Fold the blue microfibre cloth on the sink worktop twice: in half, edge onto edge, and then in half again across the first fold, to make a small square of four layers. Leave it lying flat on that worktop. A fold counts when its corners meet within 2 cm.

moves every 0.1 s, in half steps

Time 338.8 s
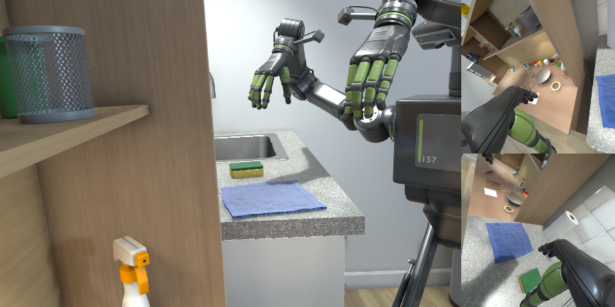C512 R536523498500600501430501429096t515488623i521606624m504606625r487607622l472604602e570516576 L563520402500600500570500571096t515512623i521394624m504394625r487393622l472396602e645500389

R502498498 L502498498
R502504498 L502504498
R502516498e498522500 L502518500e498518502
R502532500e500538500 L502534500e498536502
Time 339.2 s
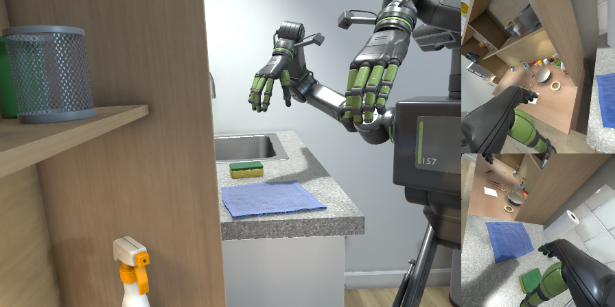C512 R536526498500600500430501429096t515488623i521606624m504606625r487607622l472604602e570518576 L563523402500600500570500571096t515512623i521394624m504394625r487393622l472396602e645502388

R502544500e498548502 L502546500e498546500
R502546500e496550502 L502546498e500544498
R502544498e498546502 L502542498e500542500
R502534498e502536500 L502534498e500538504
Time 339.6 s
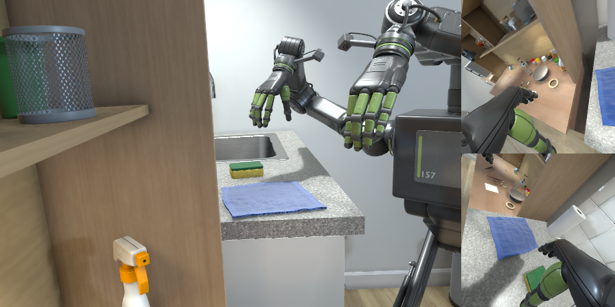C512 R536535498501600500430501429096t515488623i521606624m504606625r487607622l472604602e570528576 L563532402500600500570500571096t515512623i521394624m504394625r487393622l472396602e645512388

R502516498e504522498 L502520500e497528508
hold
hold
R502498498
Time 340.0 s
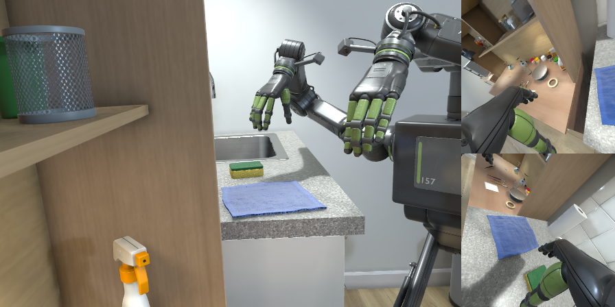C512 R536538498500600501430501429096t515488623i521606624m504606625r487607622l472604602e570530575 L563535403500600500570500571096t515512623i521394624m504394625r487393622l472396602e645515389

L502500498
hold
R499496492500496500500t500511501i500489501m500488500r500488500l500491504 L500496502t500489501i500511501m500512500r500512500l500509504
R492488477500490500500 L497490510500498500500
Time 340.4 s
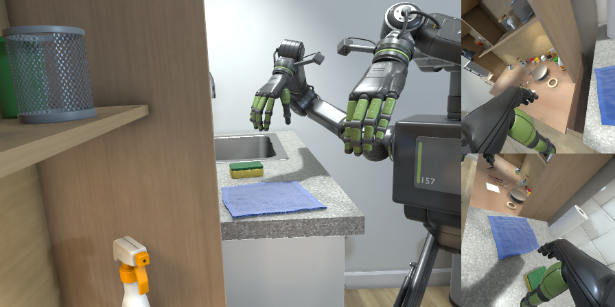C512 R535537497501600500432501427089t515494624i521598626m504599625r488599622l472599605e570530575 L562534403500600500570499571089t515505624i521402626m504401625r488401622l472401605e645515389

R482480456500486500500t500513501i500487500m500488500r500489500l500494503 L490482521t500487501i500513500m500512500r500511500l500506503
R474474435500482500500t500512500i500489500m500488500r500489500l501492503 L483474533500498502500t500488500i500511500m500512500r500512500l501508503
R469470423500478500500t500512500i500488500m500488500r500488500l501484503 L478474542500496502500t500488500i500512500m500512500r500512500l501516503e477478552
R464470414498476502500t500511500i500488500m500488500r500489500l500483502 L475480548t500489500i500512500m500512500r500512500l500517502e480470562
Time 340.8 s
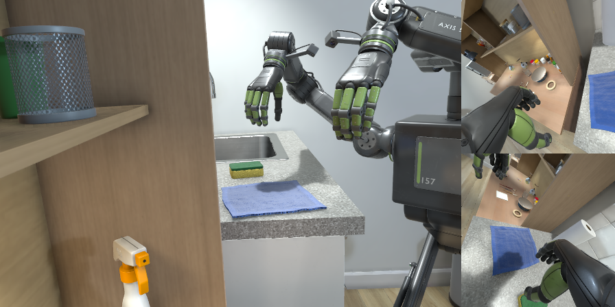C512 R529531482501600501443501418059t515510624i521583625m504584625r488585622l473584609e568518566 L558530411500600500569500573059t515490625i521417625m504416625r488416622l473416609e641512397

R462476410498478502500t500511500i500490500m500489500r500489500l500494500 L473490552498498502500t500489500i500510500m500511500r500511500l500506500e484470565
R463480408498478500500t500507500i500497500m500498500r500494500l500498500 L473502552498496502500t500493500i500503500m500502500r500506500l500502500e478484558
R463486406498476500500t500501500i500497500m500496500r500496500l500498500 L475516548t500499500i500503500m500504500r500504500l500502500e474500544
R461496406498476502500t500501500i500497500m500498500 L478532544500498502500t500499500m500502500
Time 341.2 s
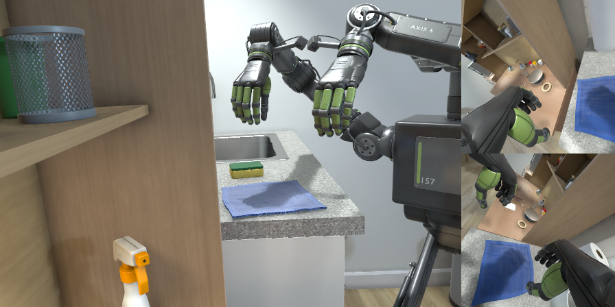C512 R520528461501600501459501409044t515517625i521576625m504577625r488576622l472578609e562507548 L552532423499600499567501574045t515483625i521424625m504424625r488424622l472422609e636508409

R461506408498478502500t501513498i500491499m500494499 L483542535500496502500t501487498i500509499m500506499
R463514408498478502500t500502500i500499500m500499500e452512415 L487550531t500498500i500501500m500501500
R464528412498478502500i500502500e445532420 L490554525500496500500
R465546420498478500500e451538429 L492556519
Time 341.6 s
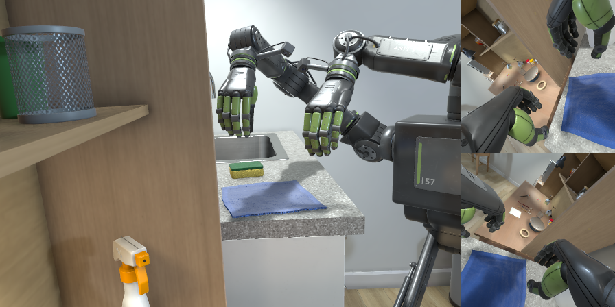C512 R511533441500600500476500403039t515520624i521574625m504574625r488576622l472577609e552509528 L548543429499600499565501576039t515480624i521426625m504426625r488425622l472423609e632512411

R470560431498478500500e456544440 L495556514498498502500
R477572442498478502500e462546454 L497558510498496502500
R484584456498478502500 L499560508
R491592469500478502500 L501560508500498502500
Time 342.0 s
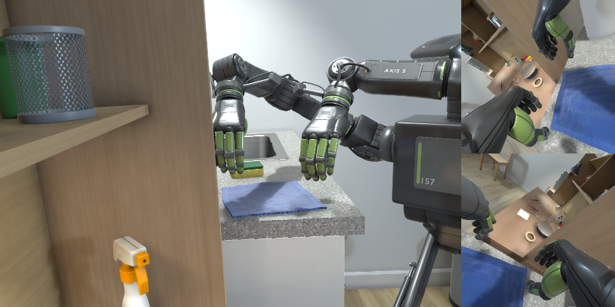C512 R507548430500600499491499400040t515519625i521574625m504575625r488576622l472577609e543518517 L547555431499600498563503577040t515481625i521426625m504426625r488425622l472423609e629516409

R494586479500478500500 L501554506500496502500
R499572488498478500500 L502544502
R500556496498480502500 L502534500500498500500
R502536500498484502500 L504522500
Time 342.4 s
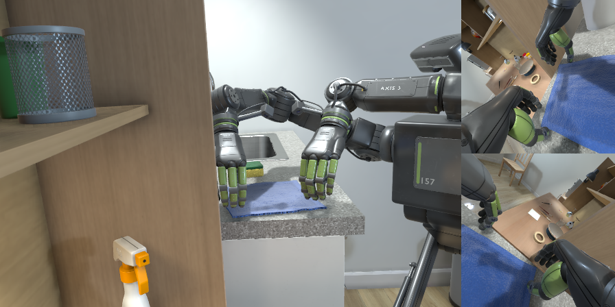C512 R505566427500600498509498400040t515519625i521574625m504575625r488576622l472577609e539526515 L547567431498600497561503579040t515481625i521426625m504426625r488425622l472423609e627520408

R504518500500490500500 L504510500500498502500
hold
hold
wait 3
R504496500 L506496501
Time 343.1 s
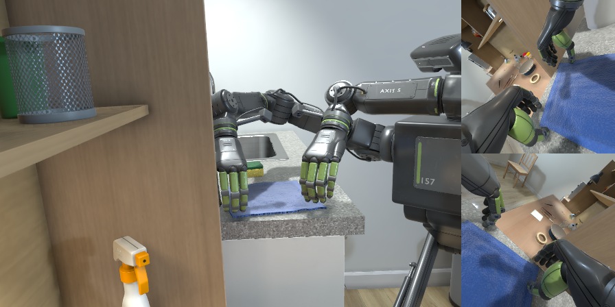C512 R505567427500600498512498401040t515519625i521574625m504575625r488576622l472577609e538528514 L547567431497600497561504579040t515481625i521426625m504426625r488425622l472423609e627521407

hold
R504496500
R504496500
hold
R504498498 L502498500
R504506496 L500506502
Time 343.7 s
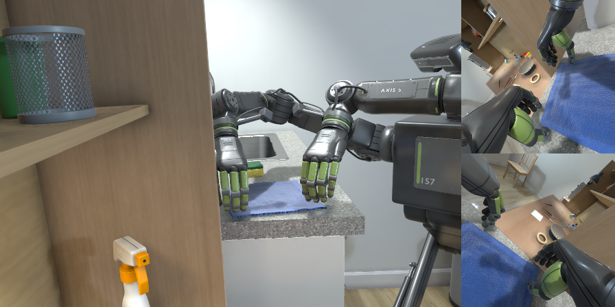C512 R505567427500600498512498401040t515519625i521574625m504575625r488576622l472577609e538528514 L547567432497600497561504579040t515481625i521426625m504426625r488425622l472423609e627520407

R505514494 L498516502
R505516494500502500500 L498520502
R505514494 L498518502
R504510498 L500512502
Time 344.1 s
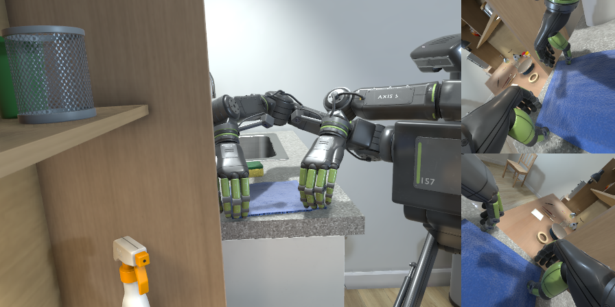C512 R506570425500600498512498401040t515519625i521574625m504575625r488576622l472577609e538529514 L546571432497600497561504579040t515481625i521426625m504426625r488425622l472423609e626523407

R502506500 L502508500
R502506500 L504506500
L504506500
hold
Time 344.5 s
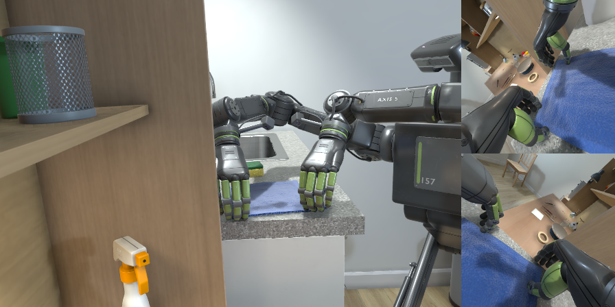C512 R506572425500600498511498401040t515519624i521574625m504575625r488576622l472577609e538529514 L546573432497600497561504579040t515480624i521425625m504426625r488425622l472423609e626523407

Rt501501500m500499500r500495500l500495500 Lt499500500i500501500r500505500l500505500
R502506502t501506499i500497499m500498499r500493500l500494500 L500506500t500493499i500504499m500502499r500506500l500507500
R502506504t500505500i500495500m500495500r500496500l500496500 L500504502t501487498i500507499m500504499r500505500
R502506504t501503500i500499500m500499500r500497500l500498500 L500504502t501482496i500509498m500505499
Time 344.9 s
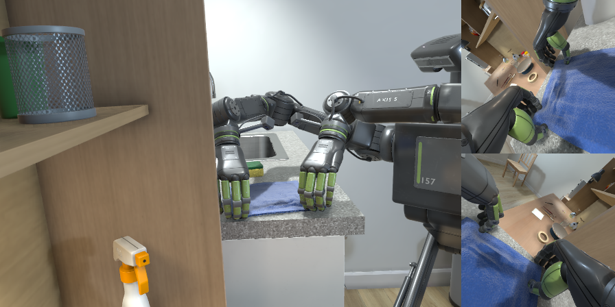C512 R506572426500600499511499401034t514522624i521571625m504571625r488570622l472572609e538529514 L546573433497600498561504579027t516472623i521430625m504428625r488431622l472429609e625524407

R502504504t501509499i500497500m500498500r500498500l500498500 L498504502t501486497i500508499m500505500r500503500l500502500
R502504504t502516497i500493499m500496499r500497500l500497500 L500502502t501491498i500507499m500505499r500504500l500503500
R502504504t502516497i500492499 L500502504t500495499i500505500m500505500r500504500l500504500
R502504504t501512497i500493499m500495499r500497500l500496500 Lt500496499i500504499r500504500l500504500
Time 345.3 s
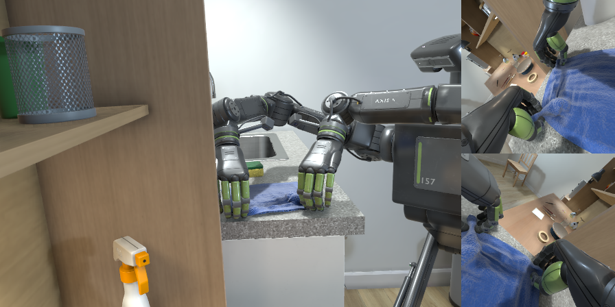C512 R506572427500600499512499401014t516537621i521564624m504568624r488567622l472569609e538530515 L545573433497600497561504579009t516460621i521439623m504435624r488435622l472433609e625524408

R501502506t500508498i500494499m500495499r500496500l500496500 L502502504t500496500i500504500m500503500r500504500l500504500
Rt500505499i500495499m500495500r500495500l500495500 L502502504t500496499m500503499l500504500
R502502504t500504499 L500502504t500496499i500504500m500503500r500503500
R502502504t500504499i500496499m500497500r500497500l501497500 L500504504t500495499i500505499m500503500r500503500l500503500
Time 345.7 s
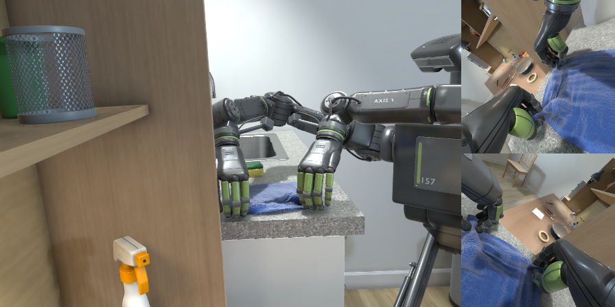C512 R506572428500600498511498401005t516541620i521561624m504563624r488562622l472564609e537530517 L545573433497600497561504579005t516459621i521440624m504438624r488439622l472437609e624524409

R499502506t500504499r500497500l501497500 L500504504i500505499m500503500r500503500
R499504506i500495499m500498499 L499504506t500494498i500506499m500503499l500503500
R501504506t500504499m500498499r500498500 L499504506t500493498r500502500
R501506506m500497500l500499500 L499504506m500503499r500502500
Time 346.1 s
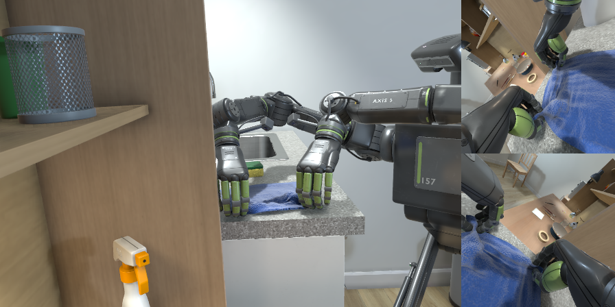C512 R506572428500600498511498401003t516543620i521561624m504561624r488559622l473561609e537530517 L544573434497600497561504579004t516459622i521441624m504440624r488442622l472440609e624524409

R499506508t500505499i499494499r500499500 L499504506i500507498l501501500
R499506508r500499500l500499500 L499504506t500492497m500503500r500502500l501502500
R499506508i499493498m500497499r500498500l500498500 L500504504
Rt501506498i500492498l500498500 Ll500501500
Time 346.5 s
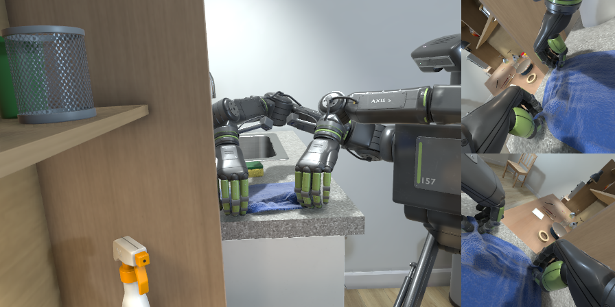C512 R506572429500600498511498401002t516543621i520560625m504560624r488557622l473559609e537530518 L544573435497600497561504579003t516459622i521441624m504441625r488444622l473442609e624524410

Rm500497499r500498500 Lm500503499
Rl500499500 Lt500491497i500508498
Rt500507498m500496499 L502504502
R502506502l500499500 L502504502500502498500r500501500l500501500
R501500506500500500500i500492498 L502498504500504498500m500503499
R501492508496500500500r500499500l500499500 L501490508500508500500e498506498
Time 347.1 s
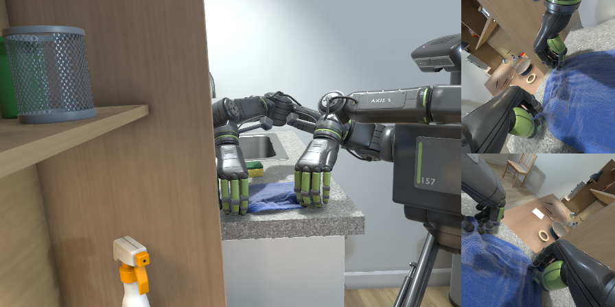C512 R505572429500600498511498401002t516543622i521560625m504559625r488556622l473558609e537530519 L544573435497600497561504579003t517459622i521441625m504441624r488445622l473443609e623524410

R501478514490500499500t500508497i499491497 L501476514498512502500t500490496i499509497r500501500
R500466518486500499500m500496499r500499500l500499500 L504464518498516504500m501503499l500501500
R501458528484498498500 L507458529498522504500
R501460536482498498500i500491497 L507462537498524504500
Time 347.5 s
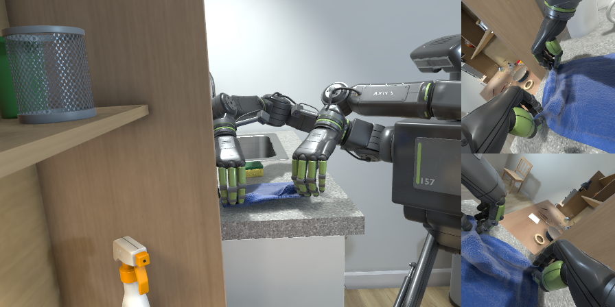C512 R505566434501599488512488401001t516542622i521560625m504558625r488555622l472556609e538531526 L543567439495600496571506570002t517459622i521441625m504442625r488446622l472444609e625523410

R498468544480500498500t501509497r500499500 L504468545497526506500m500503499
R495476552480500498500 L503478551498526504500
R497488556482500498500m501496498l500499500 L501490554498526504500
R497498554482500498500i499490497 L501498554499526506500m500503499
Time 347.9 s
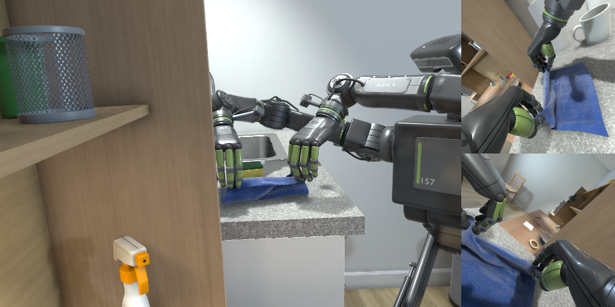C512 R504561443503597475512475404001t516543622i521560625m504558625r488554622l472556609e539537539 L544562448492600495582510557002t517459622i521441625m504442625r488446622l472444609e625521412

R498504546480500496500 L502504546499526506500
R499508536480500496500 L501508536498524504500
R498508524486500499500t500509497 L502506524498520502500
R498504516490498499500m500495498r500499500 L503504514500514502500
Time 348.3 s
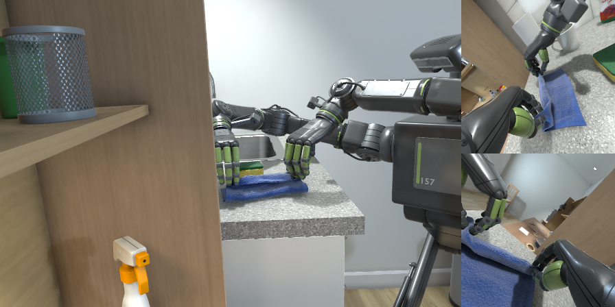C512 R503563452505592460511460409001t516543622i521560626m504558625r488554622l472555609e541544549 L543564458487599496591513539002t518459622i521441625m504443624r488446622l472444609e624522412

R501500508 L503500506500508502500e500498500
R504498502498500500500 Le500496504
Rt500509496i500489496l500499500
hold
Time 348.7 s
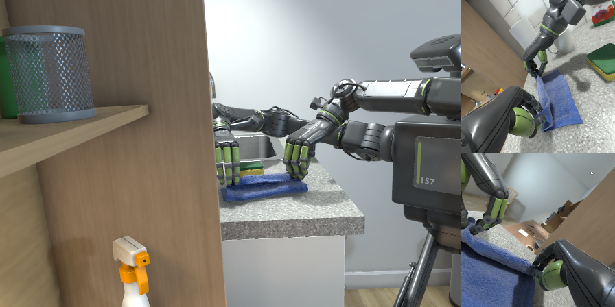C512 R503563453505591458512458410001t516543622i521560626m504558625r488553622l472555609e542545550 L543564459486599496592514536002t518459622i521441625m504443624r488446622l472444609e624522411

R500498502 L504500498502500500500
R503500514506500501500 L506500499508498503500e505496494
R504502524514498501500 L510502497514498503500
R504506522520498504500 L510510497520498504500e512496479
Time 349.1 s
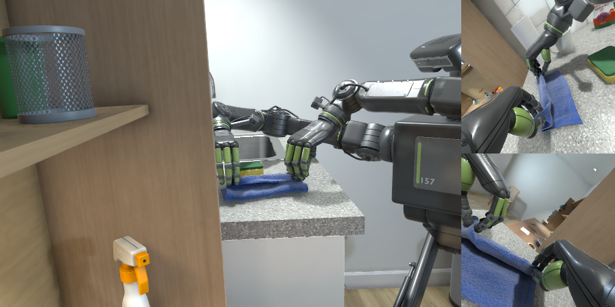C512 R503564456505593462512462408001t517543622i522560626m504558625r488553622l472554609e542545551 L543564459485599501592514538002t518459622i521441625m504443624r488446622l472444609e626522409

R503512514524498504500i499490497 L506516499526498504500e510504475
R503512506526496504500t499503499i499495498m500500499r500505500l500505501 L504512498526498504500t498497499i500504499m500499500r500496500l499496501
R502508498524496504500t499490501i499505499m500508500r500511500l499512501 L504510498526498504500t498509502i500495500m500491501r500492500l499489501
R502502496522498504500t498481502i499511500m500513500r500514500l500515500 L504506498526498504500t497518502i500489500m500487501r500488500l500489500
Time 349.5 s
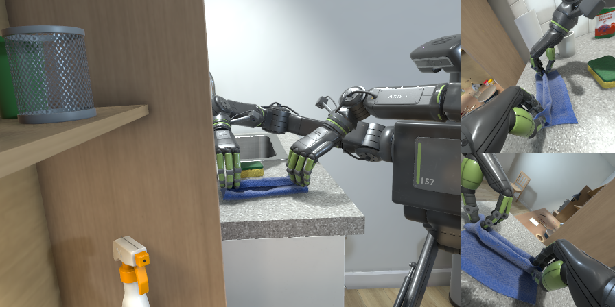C512 R503567458503598480515480403005t516540622i521560625m504560625r488558622l472560610e541541547 L544568460482596520591509541006t517461623i521439625m504440625r488442622l472440610e628524402

R504498496522498502500t499480502i500512500m500512500l501509500 L504500498522498504500t498519502i500489500m500489500r500492499l501488499
R505496492518498502500t499488501i500507500r500509500l501508499 L504498502520498504500t499512501m500494500r500491500
R505496490514498503500 L502498504516498504500t500504500r500493500l500494500
R505498492 L499498506508498503500
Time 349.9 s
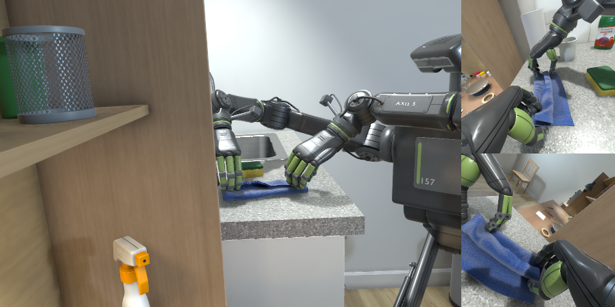C512 R503567457501600494517494402034t515522624i521571625m504572625r488571622l473572609e540537541 L544568461479592534590505544035t515478625i521428625m504429625r488430621l472427609e629528397

R503500492502500500500t500501500 L501498508
R503506494t500501500 L501500508500500500500
R504508496
R504508502 L502500502
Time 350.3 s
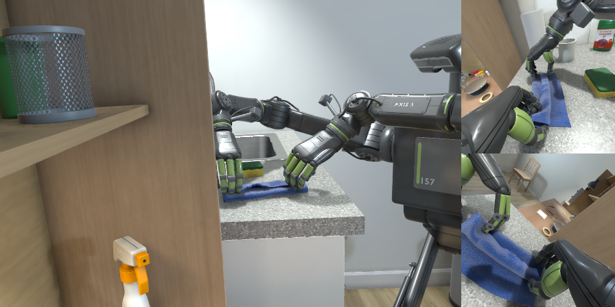C512 R503569456501600495517494402034t515522624i521571625m504572625r488572622l473573609e540536540 L543568462478591535590505544034t515478624i521428625m504429625r488428621l472426610e628529398

R501504510 L501500508
R500500522 L500498522
R497498536 L497498536
R496498546 L495496548
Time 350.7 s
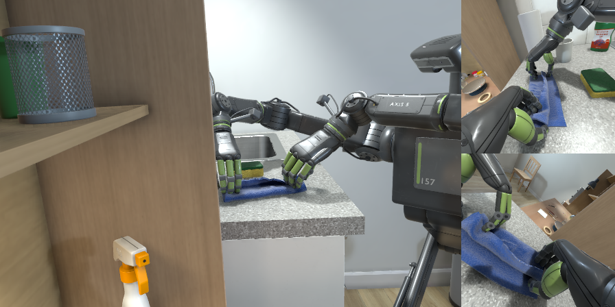C512 R502570461501600494517494402034t515523624i521571625m504572625r488572622l473573609e541538544 L543568466478591535590505544034t515478624i521428625m504429625r488428621l472426610e626528401

R495496550 L493496552e482490544
R495492552502500500500 L493492552e485480551
R493490550 L493490550e491474553
R494490540 L496492540e492484543
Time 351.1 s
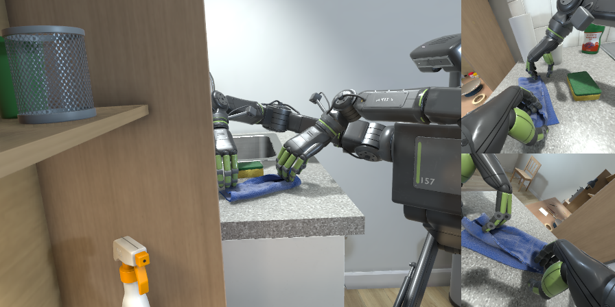C512 R500569472501600495517495402034t515523624i521571625m504572625r488572622l473573609e543541550 L541567478479591534590504544034t515478624i521428625m504429625r488428621l472426610e623525412

R497492528 L497492528e493494529
R501494514 L501494512
hold
hold
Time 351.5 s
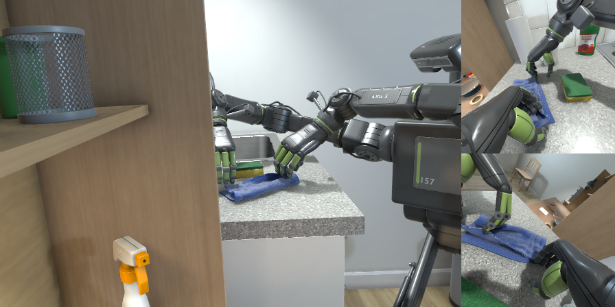C512 R500568476501600495517495402034t515523624i521571625m504572625r488572622l473573609e543542551 L540567482478591534590504544034t515478624i521428625m504429625r488428621l472426610e622524415

L502496500
hold
hold
hold
hold
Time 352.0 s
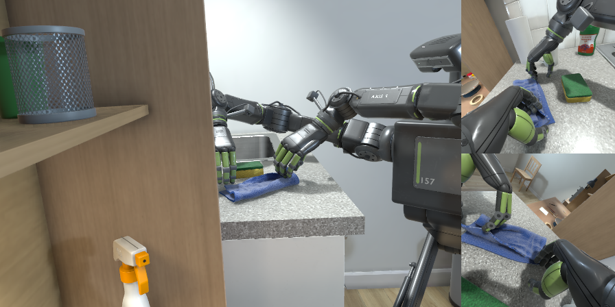C512 R500568476501600495517495402034t515523624i521571625m504572625r488572622l473573609e543542551 L540566482478591535590504544034t515478624i521428625m504429625r488428621l472426610e622524415

Le492518497
Le486532495
R502496500t500493500i500507500m500506500r500506500l500507500 L502498498e486530497
R502490500500506500500 L502486498498500500500e497502506
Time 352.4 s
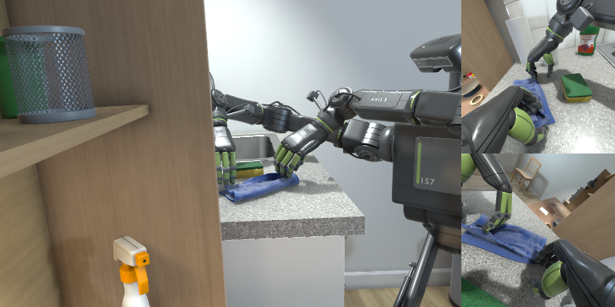C512 R500568476501600495517495402037t515521624i521573625m504573625r488573622l473575609e543542551 L540566481478591535590505544034t515478624i521428625m504429625r488428621l472426610e620528414

R502484500500514500500r500505500 L506472499496500500500e511468515
R504476500502522500500 L521458490492498499500e525444514
R504468498504530498500 L536450479490498499500e539428508
R503462492504534498500 L555456467488498499500e551430493
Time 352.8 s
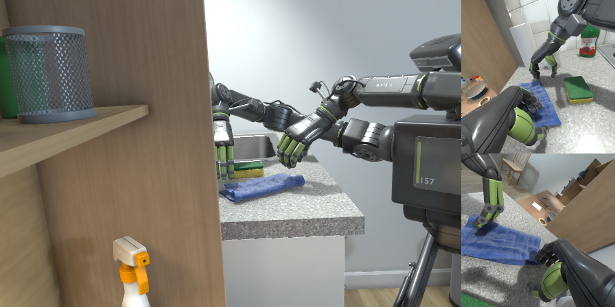C512 R500564476501600497501497400047t515516624i521578625m504578625r488578622l473580609e544541553 L544559479479593529589506545034t515478624i521428625m504429625r488428621l472426610e626517415

R503458486504536498500 L570464456486498499500e560434482
R504460478504536498500 L577476451484498496500e562440480
R505464472504536498500 L579484449482498494500e559452475
R505472466504538498500 L581490449482498496500e555466471
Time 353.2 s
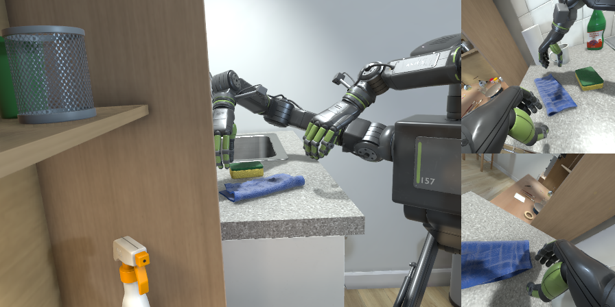C512 R500556473502600499476500403047t515516624i521578625m504578625r488578622l473580609e545536551 L558554470480596519589510545034t515478624i521428625m504429625r488428621l472426610e640504409

R506480460502536498500 L581494449482498496500e553474471
R506490456502536498500 L581496449482500496500e553478473
R506500456504536498500 L577496451482500494500e553480475
R508512459504536498500 L568498458482498494500
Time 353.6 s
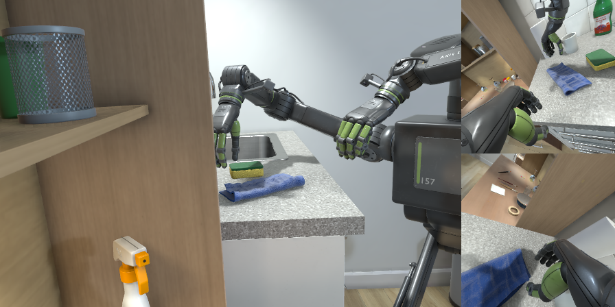C512 R501554463504600502447504415047t515516624i521578625m504578625r488578622l473580609e545529546 L577553457482598504589514544034t515478624i521428625m504429625r488428621l472426610e653498402

R507520465504536498500 L555500469482498496500
R505528472504538498500 L538500478484498496500
R502534480504538498500 L523500486488498497500
R503532486502536498500 L511500493
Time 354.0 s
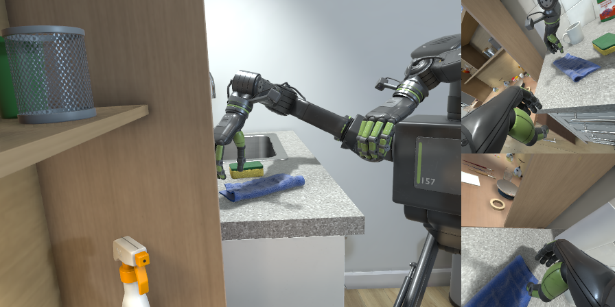C512 R502560457506600504425507434047t515516624i521578625m504578625r488578622l473580609e545525541 L586553451484598493588517544034t515478624i521428625m504429625r488428621l472426610e659496401

R503526492502534498500
R502518496502528498500e497494486
R502510498502522498500e497498490
R502504498
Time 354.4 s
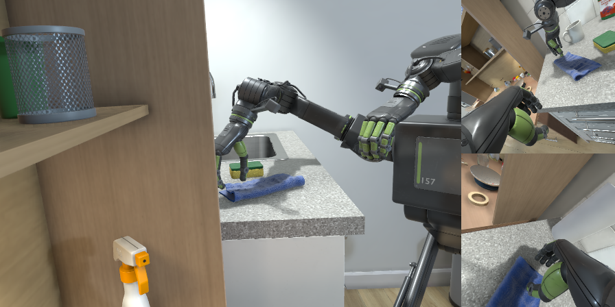C512 R502565456508600504413509452047t515516624i521578625m504578625r488578622l473580609e545523538 L586553450485598492588517544034t515478624i521428625m504429625r488428621l472426610e659496401

hold
hold
hold
R504504500
R504518500
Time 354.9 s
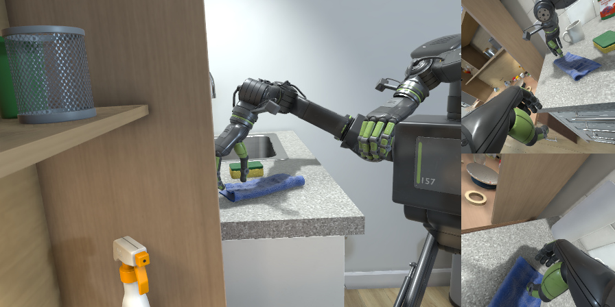C512 R502565456508600504412509453047t515516624i521578625m504578625r488578622l473580609e545523538 L586553450485599492588517544034t515478624i521428625m504429625r488428621l472426610e659496401

R504526500
R506526501
R506520501
R504514500
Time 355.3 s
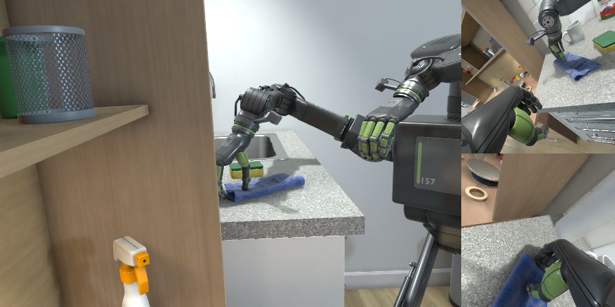C512 R503571456509600504412510453047t515516624i521578625m504578625r488578622l473580609e544525539 L586553450485599492588517544034t515478624i521428625m504429625r488428621l472426610e659496401

R502508500
R502508500
Ri500500501
Rm500500501
R504508500t500503500i500499500r500495500l500495500
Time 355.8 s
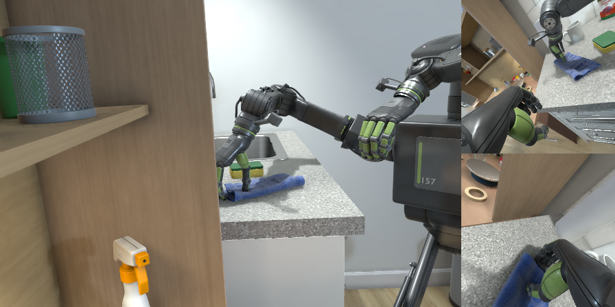C512 R503572456508600503412508453047t515515624i521578625m504578625r488578622l473580609e544525539 L587553451484598492588517544034t515478624i521428625m504429625r488428621l472426610e659496401

R506508501t501509500i500497500m500498500
R506506503t501514498i500494499m500497499r500496500l500496500
R508506503t501516497i500491499m500495499r500497500l500498500
Rt501514497i500490499m500495499r500497500l500497500
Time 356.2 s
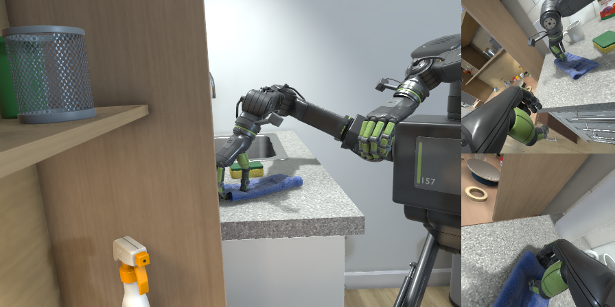C512 R503572456508600504412509453031t515528623i521573625m504575624r488573622l472575609e544526540 L586553451484598492588517544034t515478624i521428625m504429625r488428621l472426610e659496401

R506504503t501510498i500492499m500495500r500496500l500496500
R506504503t501507499i500494499m500495500r500496500l500495500 L502498498
R506502503t500506499i500495499m500495500r500496500l500496500
R506504503t500505499i500495500m500495500r500496500l500496500
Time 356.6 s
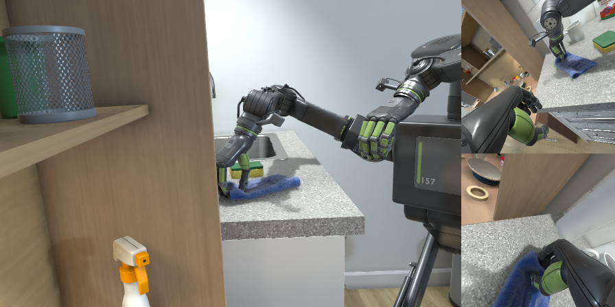C512 R504572457508600504412509453016t516536621i521565624m504569624r488569622l472570609e544526540 L586553451484598492588517544034t515478624i521428625m504429625r488428621l472426610e659496401

R506504503t500505499i500496500r500496500l500496500
R506504503t500505499i500496500m500496500r500496500l500496500
R506504503t500505499i500496499r500496500l500497500
R506504503t500505499i500495499m500496500l500497500
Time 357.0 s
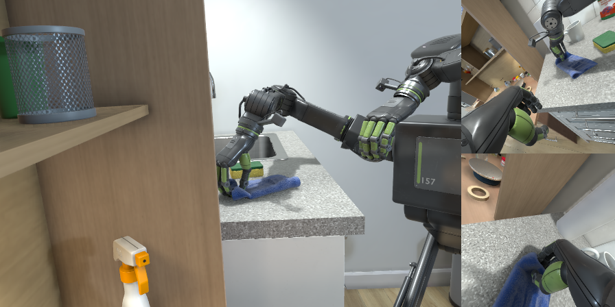C512 R505572457508600504412509453009t516540621i521562624m504565624r488564622l472565609e545526541 L586553450484598492588517544034t515478624i521428625m504429625r488428621l472426610e659496401

R508504503t501505499i500495499r500497500
R508506503i500495499m500496499l500498500
R506506503t501506499i500494499r500498500l500498500
R506504503m501496499r500498500
